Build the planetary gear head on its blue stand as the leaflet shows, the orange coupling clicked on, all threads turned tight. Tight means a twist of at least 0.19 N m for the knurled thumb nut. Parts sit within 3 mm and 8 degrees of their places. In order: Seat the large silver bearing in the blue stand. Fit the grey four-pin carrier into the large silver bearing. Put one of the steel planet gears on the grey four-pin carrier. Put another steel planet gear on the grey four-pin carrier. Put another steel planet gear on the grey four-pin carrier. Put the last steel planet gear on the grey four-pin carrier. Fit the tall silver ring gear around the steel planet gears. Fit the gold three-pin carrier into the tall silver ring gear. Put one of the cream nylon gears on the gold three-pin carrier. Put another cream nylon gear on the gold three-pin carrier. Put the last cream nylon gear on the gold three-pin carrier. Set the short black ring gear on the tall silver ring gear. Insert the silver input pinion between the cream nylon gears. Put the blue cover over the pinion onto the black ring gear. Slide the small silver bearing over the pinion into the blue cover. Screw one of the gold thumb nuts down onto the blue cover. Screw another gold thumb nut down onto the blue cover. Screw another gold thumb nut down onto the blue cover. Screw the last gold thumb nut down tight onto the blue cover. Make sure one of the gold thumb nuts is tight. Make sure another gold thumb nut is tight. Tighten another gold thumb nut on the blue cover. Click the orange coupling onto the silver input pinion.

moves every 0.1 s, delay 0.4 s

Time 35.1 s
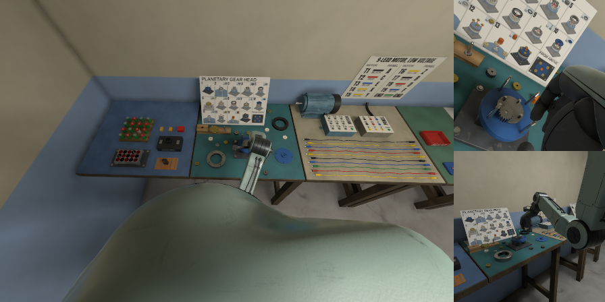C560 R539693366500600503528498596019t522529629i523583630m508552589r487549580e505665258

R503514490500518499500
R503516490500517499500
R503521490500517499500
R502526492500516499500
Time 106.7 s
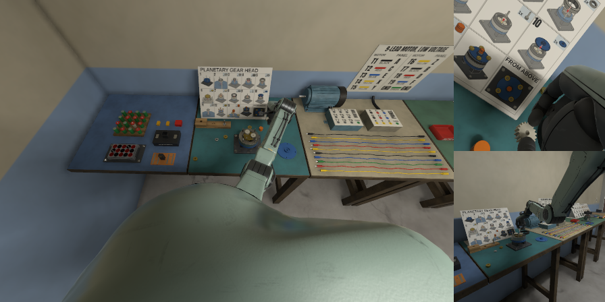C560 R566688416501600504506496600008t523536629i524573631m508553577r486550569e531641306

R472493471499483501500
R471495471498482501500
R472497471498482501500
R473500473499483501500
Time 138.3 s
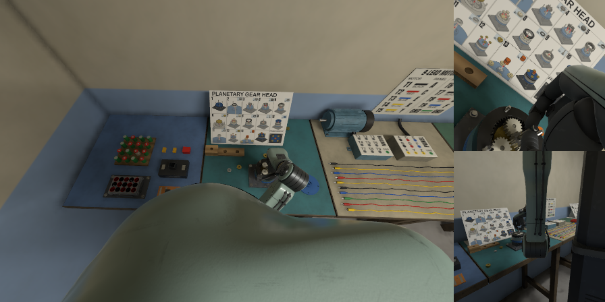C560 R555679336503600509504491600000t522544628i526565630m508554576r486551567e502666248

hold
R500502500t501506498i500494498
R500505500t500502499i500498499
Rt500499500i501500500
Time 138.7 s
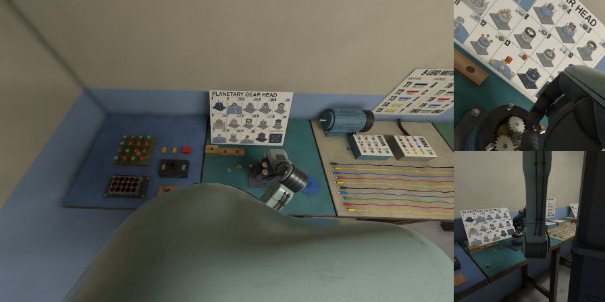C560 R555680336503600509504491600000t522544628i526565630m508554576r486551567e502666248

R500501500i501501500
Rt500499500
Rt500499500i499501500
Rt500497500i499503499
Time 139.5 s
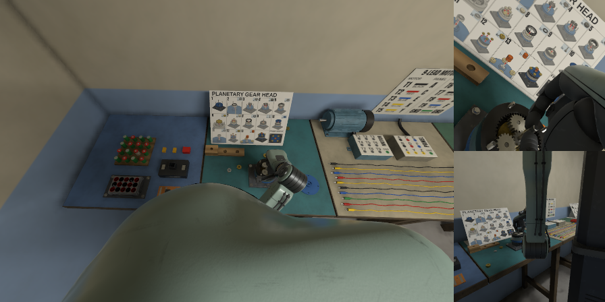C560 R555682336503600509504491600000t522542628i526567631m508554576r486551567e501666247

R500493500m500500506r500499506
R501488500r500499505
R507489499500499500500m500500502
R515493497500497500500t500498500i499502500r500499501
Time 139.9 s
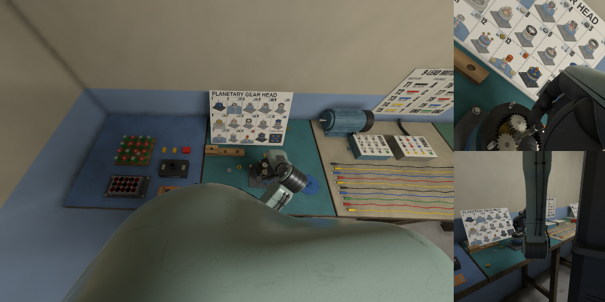C560 R555682336503600509504491600006t522537629i524574630m508552584r486550573e501666247

R528501494499494501500t500495500i499505500
R539508492498491501500t500492500i499508500
R545513492498491500500t500490500i499510500
R546515491498491500500t500492500i499508500
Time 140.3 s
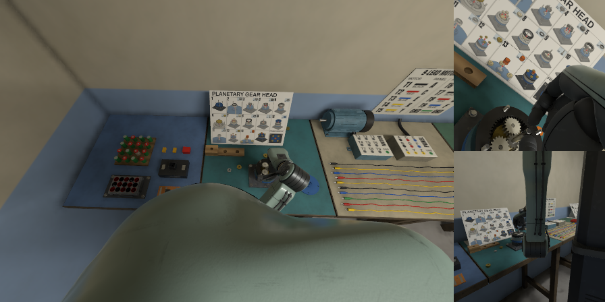C560 R556678335503600509503491600005t522538629i524574631m508552589r487549579e504666249

R545516490498491500500
R545516491499490500500
R545516491499490500500
R545517491498491500500
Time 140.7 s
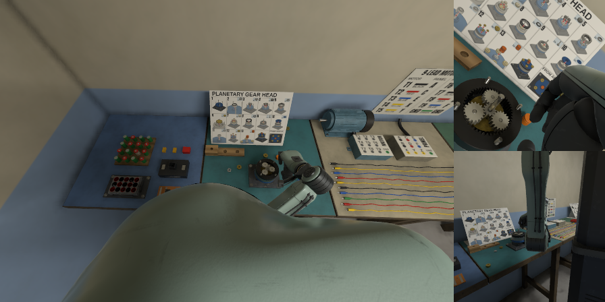C560 R572681332501600508492493599017t522530629i523582631m508552589r487548579e514665256

R543517492498492500500
R539516492498492499500
R529511494499494499500
R518506496499497499500
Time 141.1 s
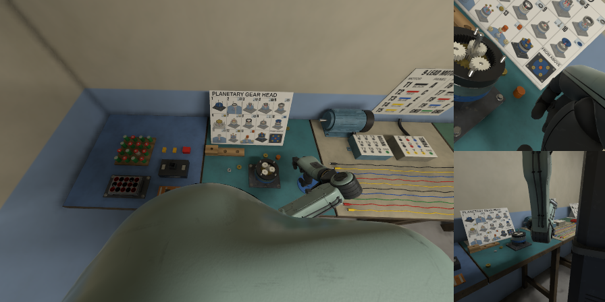C560 R594689327499600506475494597024t522526629i522587631m508552589r487548579e535659262

R508503498499499499500
hold
hold
hold
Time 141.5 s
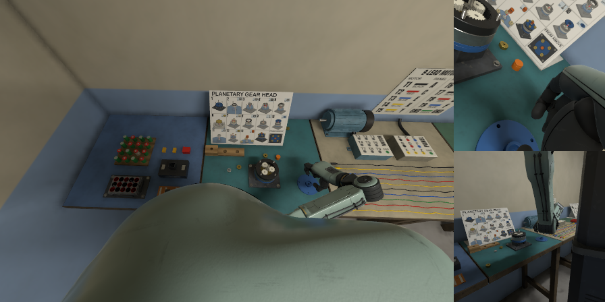C560 R608695324498600504465496594024t522526629i522587631m508552589r487548579e546653264

hold
R500505500
R500512500
R500519501
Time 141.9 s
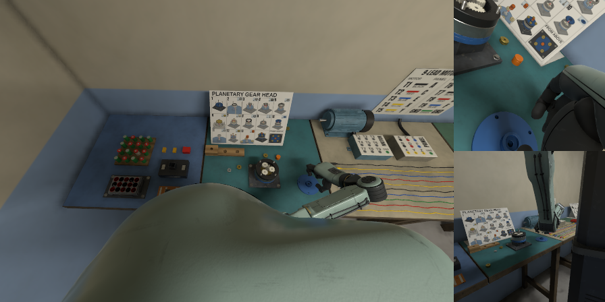C560 R611696324498600503464497593024t522526629i522587631m508552589r487548579e548652265

R500522501
R500518501
R500511500t500502500i500498500
R500506500t500505500i501495500
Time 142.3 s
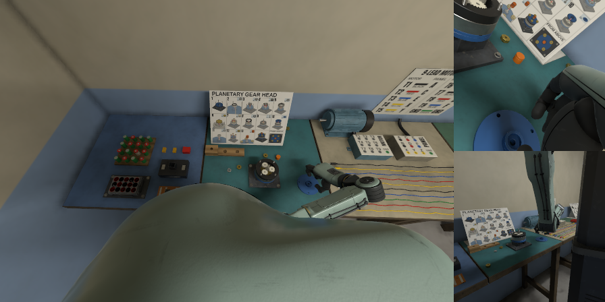C560 R611700324499600503464497593024t522526629i522587631m508552589r487548579e548653265

R499503499i501495500
Ri501495500
R500500500t500502500i500495500
Ri500495500
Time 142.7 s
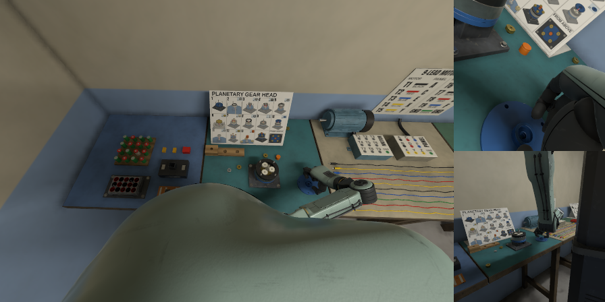C560 R611707324498600503464497593023t522527629i522586631m508552589r487548579e547653265

Rt500502500i500495500
Rt500503500i501495500
Rt500500499i500498499
Rt500502498i500497498m500500498r500500498
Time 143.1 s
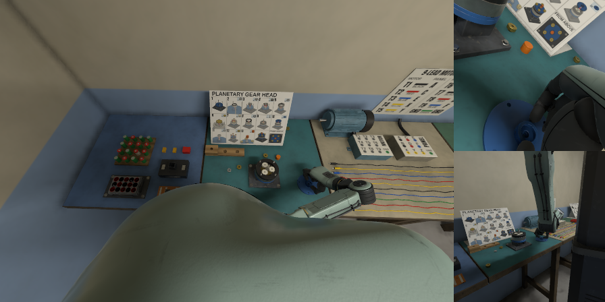C560 R611707324499600503464497593016t522531629i523580631m508552589r487548579e547653265

Rm500500497r500501497
Rt501504499i501495499m500500496
Rt500504499i501494498m500500497r500501497
R500499500t500505499m500500497r500500497
R499493500t500505498i501493497m500500497r500500497
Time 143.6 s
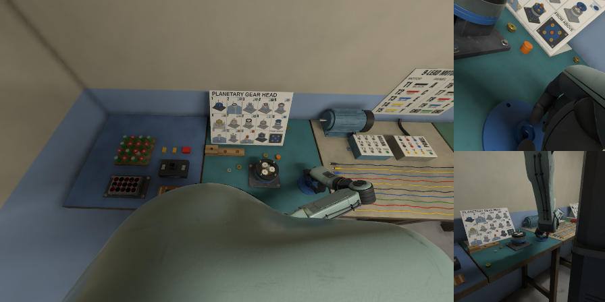C560 R611707324499600503464497593013t522532628i523577630m508552587r487548578e547653265

R497483501500501500500t500506498m500500497r500500497
R489470502500503500500t500507497i501491497m500501497r500501498
R480460504500506500500t501508496i502491496r500501498
R471460505500508500500
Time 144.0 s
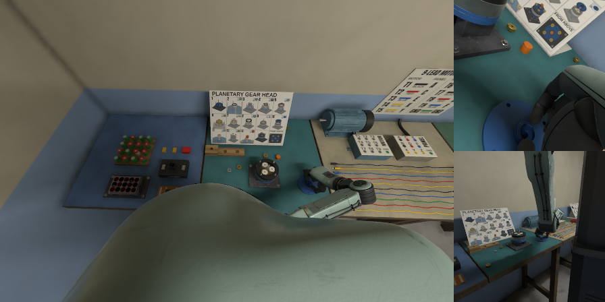C560 R611707324499600503464497593012t522533629i523577631m508552584r487549574e547653265

R465463507500510500500t501509496i502490495m500500498r500501498
R461467508500511501500
R458469508500512501500t501511495i502489494m500500497r500501498
R455472508500513501500
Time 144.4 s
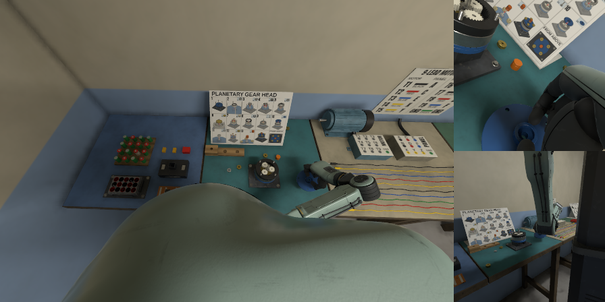C560 R604692325500600503471497596012t523533630i524576631m508553581r486550572e543655264

R453474509501514501500
R452478509501514501500i502488494m500501499r500500498
R452482509500514501500
R454488510500513501500
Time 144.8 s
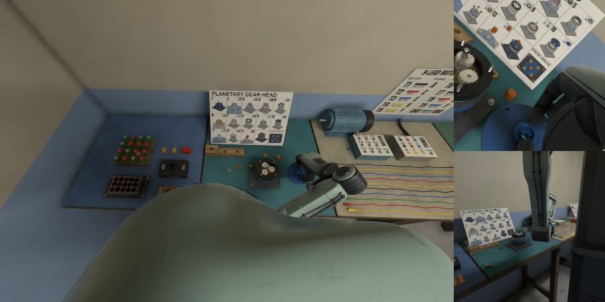C560 R587678329500600503488497599012t523533630i524576631m508553578r486551569e530660262

R458495509500512501500
R471503505500509501500
R485508502501504500500
R494507501501501500500
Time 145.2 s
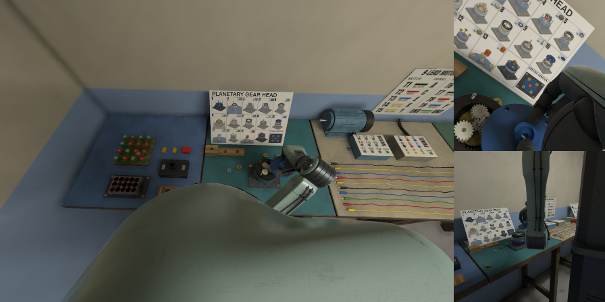C560 R566669333501600503510497599013t523533630i524576631m508554577r486551567e516664258

R499503500
hold
hold
R501500500501499505500
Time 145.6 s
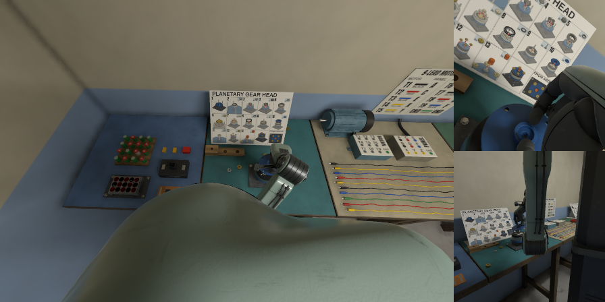C560 R555671335501600503521496598013t523533630i524576631m508554577r486551567e506666252

R502500500501499510500
R503500500502499511500
R503501500502499511500
R502501500502499511500
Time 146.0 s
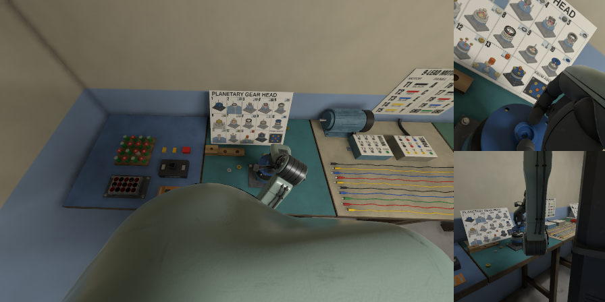C560 R555671335498600504521496598013t523533630i524576631m508554577r486551567e506666252

R502501500501499510500
R501501499501499506500
R501501499
R500502500
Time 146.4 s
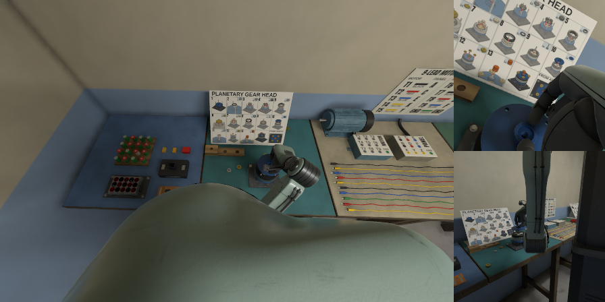C560 R555672335481598507520497598013t523533630i524576631m508554577r486551567e510665255

R499504500
R499505500
R500506500
hold
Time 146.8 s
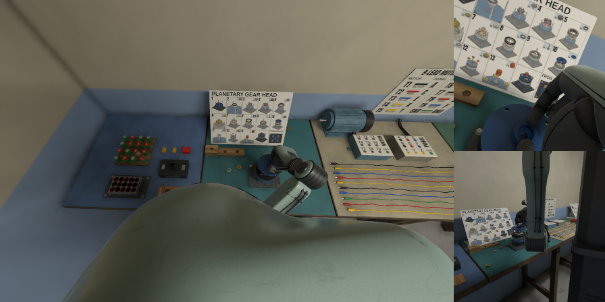C560 R555673335476597508519497598013t523533630i524576631m508554577r486551567e511665255

hold
hold
R499502500
R499505500500500499500
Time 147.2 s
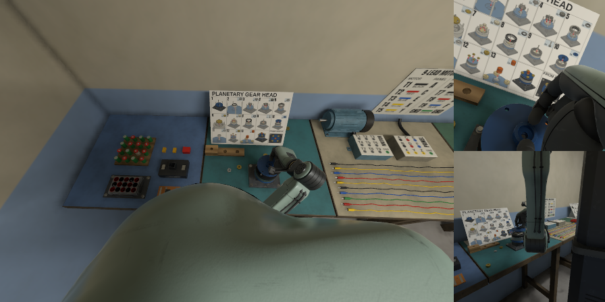C560 R555675335476597508519497598013t523533630i524576631m508554577r486551567e510665254

R499506500
R499506500
R500505500
R500505500
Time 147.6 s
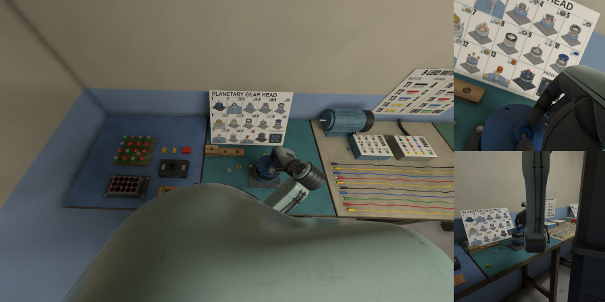C560 R555676335476597508519497598013t523533630i524576631m508554577r486551567e510665254

R500505500
R500504500
R500502500
hold
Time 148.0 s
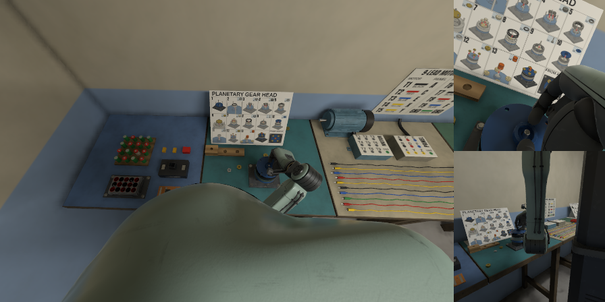C560 R555679335477597508519497598013t523533630i524576631m508554577r486551567e508666253

hold
R500501500
R500504500t501509496i501491496m500500499
R500505500t500503499i500497499m500500499
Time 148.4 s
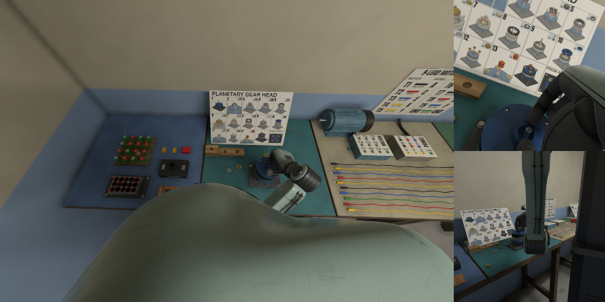C560 R555680335477597508519497598013t523533630i524576631m508554577r486551567e508666252

R500504500t500499500i500501500m500500501
Rm500500501
Rt500498500i500501500
Rt500498500i500502500
Rt500497500i500504500m500499502r500499502
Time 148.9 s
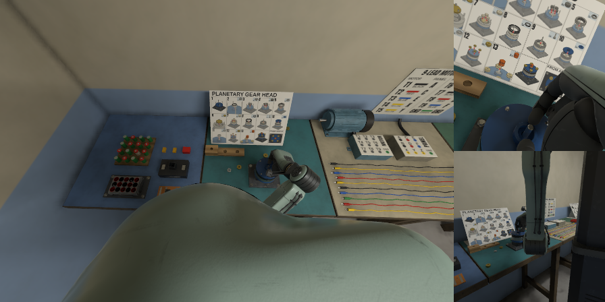C560 R555682335477597508519497598013t523533630i523576632m508554576r486551567e507666252

Rt500497499i499506499m500499506r500498506
Rt500498499m500500507r500499506
Rt500500499m500500507r500499507
Rm500499506r500499506
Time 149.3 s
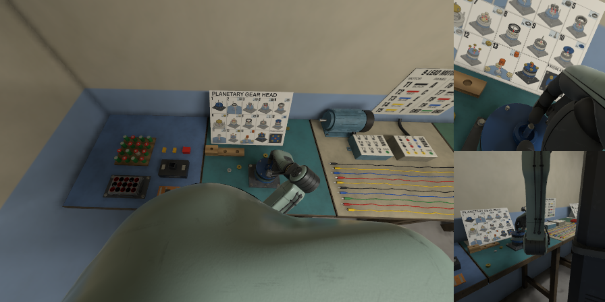C560 R555682335477597508519497598016t523531630i524578631m508554577r486551567e507666252

R499499500t500502500i500498500m500499505r500499506
R497495500500499500500r500499503
R493490501500497499500t500505499i501495498m500500499r500500499
R485491503500492498500t499500500i500499500m500500501r500500501
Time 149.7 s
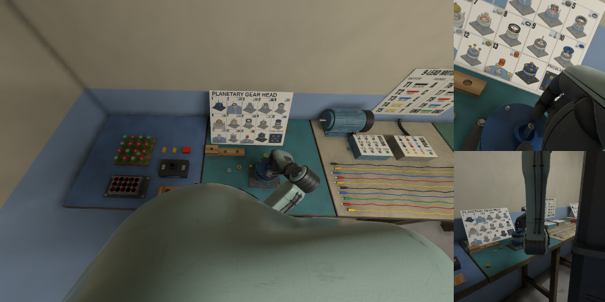C560 R555682335477597508519497598020t522529628i523583630m508553586r487549576e507666252

R477495505501488497500t499500500i500501500r500500501
R471501506501485496500t500499501
R467506506501483495500
R466509506502483495500
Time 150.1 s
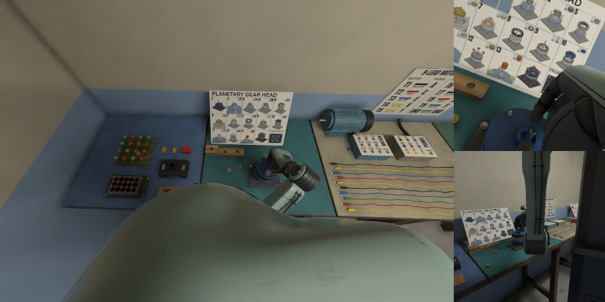C560 R553679336478597507516496599015t522532628i523580629m508552588r487548578e507666252

R466511506502482495500
R466513506501482496500
R466514507501483496500
R466516507502483496500
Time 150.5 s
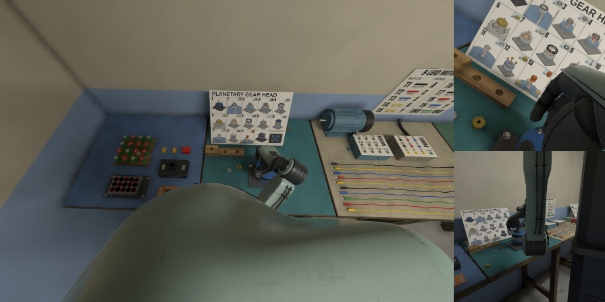C560 R538681339484599504488495599016t522531629i523582630m508552590r487548580e504666250

R466518506502482496500
R466520506502483496500
R469521506502484496500
R478519504501488497500
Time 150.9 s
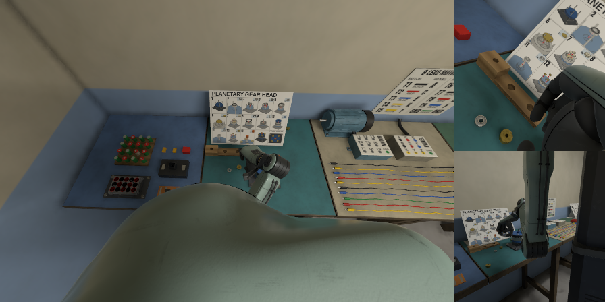C560 R525686341491600502465495593016t522531629i523582630m508552590r487548580e502666249

R487515502501493499500
R494509501501497500500
hold
hold
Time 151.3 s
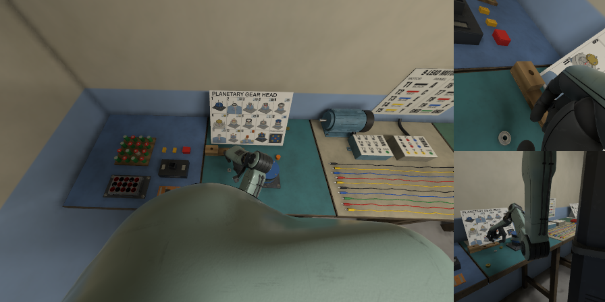C560 R511695344497600502442497581016t522531629i523582630m508552590r487548580e501666247

hold
R500505500
R500512500
R500519500
R501522501
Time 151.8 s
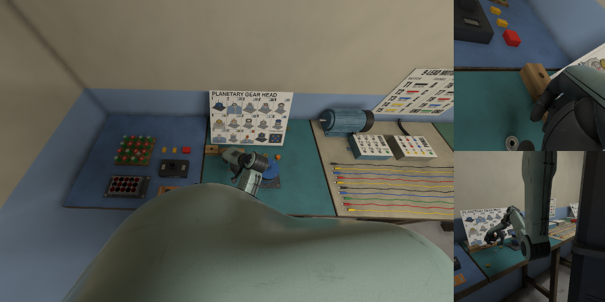C560 R509698344498600503439496579016t522531629i523582630m508552590r487548580e500666246

R501518501
R500512500t500502500i500499501
R500506500t500505500i500495501
R500503500
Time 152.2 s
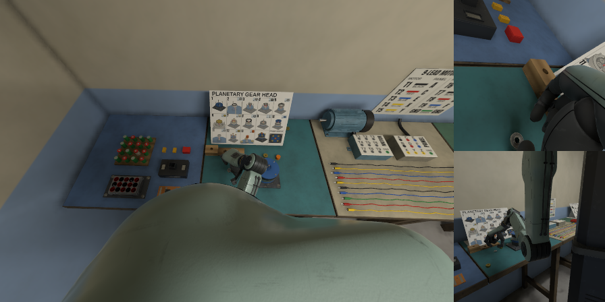C560 R509703344498600502439497579016t522531629i523582630m508552590r487548580e500666245

Ri501494500
Ri501494500
Rt500501500i501494500
Rt500502500i501494500
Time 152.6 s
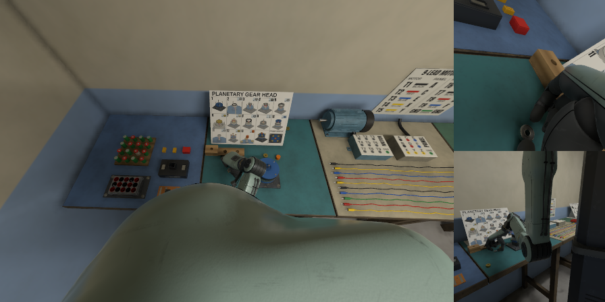C560 R509709345498600503439497579014t522533629i523580631m508552590r487548580e500666244

Rt500498499i500499499
Rt500501499i500497498m500500499r500500499
Rt500502498i500497497m500500497r500500497
Rt500503499i500496499m500499496r500500496
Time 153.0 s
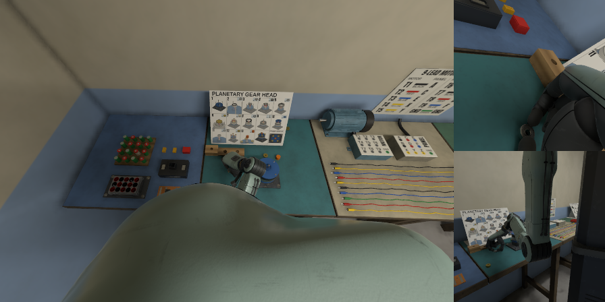C560 R509709345498600503439496579007t522537629i524573631m508552590r487548580e500666244

Rt501504499i501496499m500500496
Ri501495498m500500496r500500497
R500499500t500505498m500500496r500500497
R501493499t500506497i501493497m500500496r500500497
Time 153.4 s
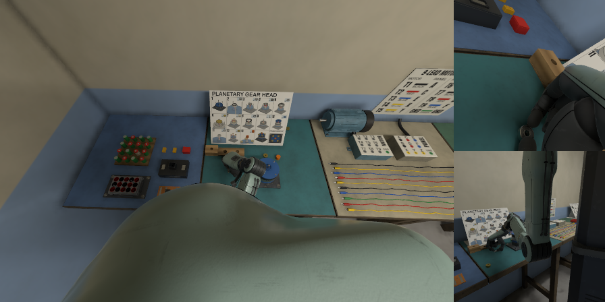C560 R509709345498600503439496579006t522536628i524571630m508552588r487548579e500666244

R504484499500502500500t500507497m500500497r500501497
R514473497500506500500i501492497m500500497r500501497
R525465495500511500500t501508496m500501497r500501497
R533464494500515500500
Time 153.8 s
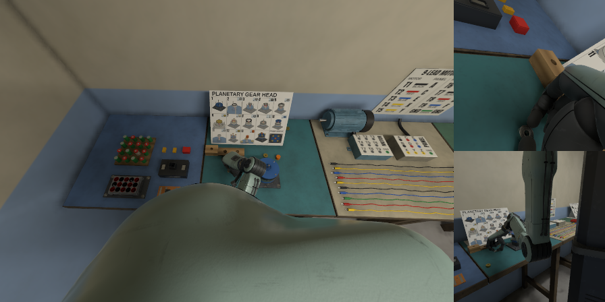C560 R509709345498600503439496579006t522537629i524571631m508552583r487548574e500666244

R538466493499517500500t501508497i502492496m500501498r500501498
R541469493499517500500
R541471493499518500500
R541472492499518499500m500501499r500501499
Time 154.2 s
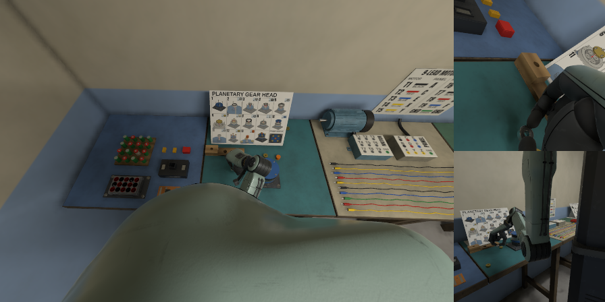C560 R517696343498600504449496586006t522537629i524571631m508553578r487550570e500666245

R542473492500518499500
R541476493500518499500
R538478493499516499500
R528483495499512500500
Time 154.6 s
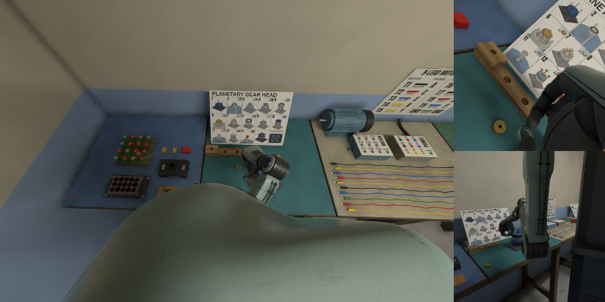C560 R532684340498600504471496595006t522537629i525571632m508553577r487550569e502666248

R518490497499508500500
R509495499499504499500
R502498500
hold
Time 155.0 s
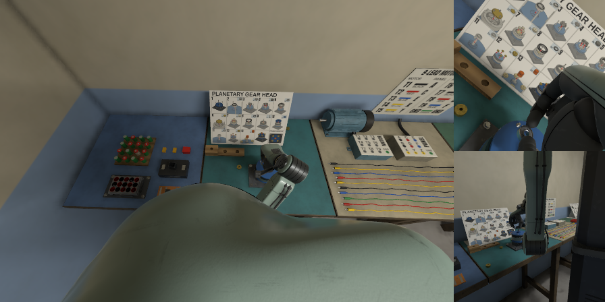C560 R550673337500600504496496600006t522537629i525571632m508554576r487551568e507666253

hold
R500504500503500499500
R501508499505500499500
R500509499503500499500
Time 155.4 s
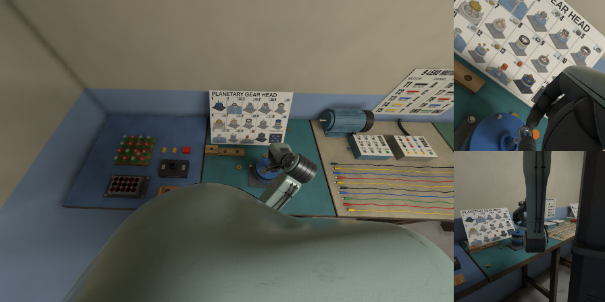C560 R555670336500600504504497600006t522537629i525571632m508554576r487551568e510665255

R500509499
R500508500
R500506501
R500506501
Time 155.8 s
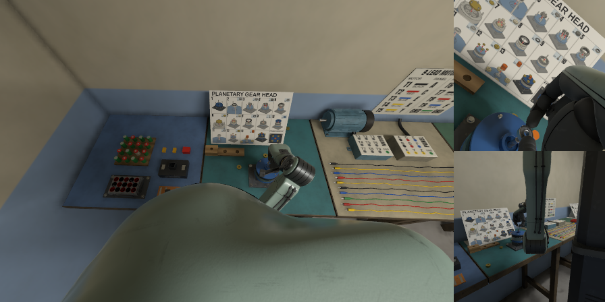C560 R555672336501600507504493600006t522537629i525571632m508554576r487551568e507666253

R500506500
R500504499
hold
hold
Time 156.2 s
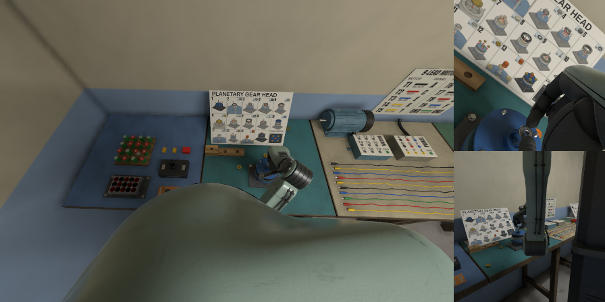C560 R555676336501600508504492600006t522537629i525571632m508554576r487551568e505666251

hold
R500503501
R500507501
R500508500
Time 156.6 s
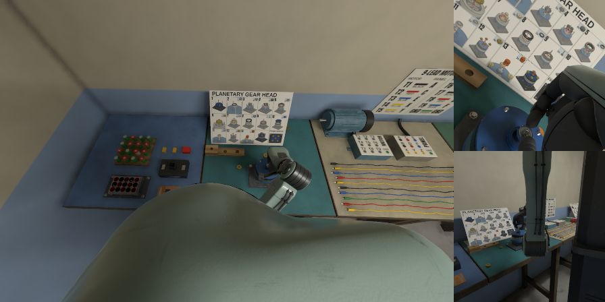C560 R555677336501600508504492600006t522537629i525571632m508554576r487551568e504666250

R500506500
R500503500
R500502500
hold
hold
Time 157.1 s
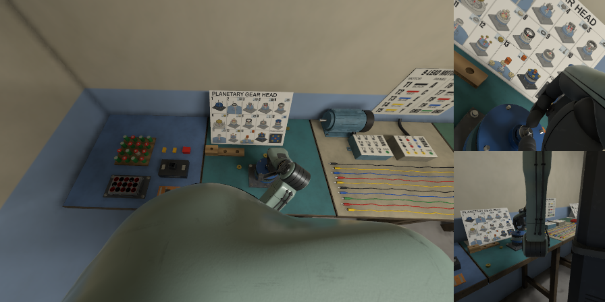C560 R555680336501600508504492600006t522537629i525571632m508554576r487551568e504666249

hold
R500502500t500504499i500496498
R500503500t500500499i500499500
Rt500499500i500501500
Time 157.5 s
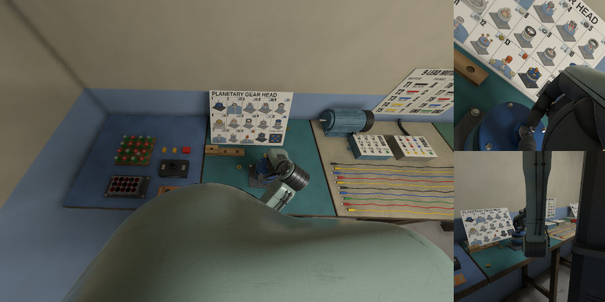C560 R555681336502600508504492600006t522537629i525571632m508554576r487551568e503666249

hold
Rt500498500i500502500
R499502500i500503500
Rt500494501i499507500m500500501r500500501
R500501500t500494501i498509500m500499506r500498505
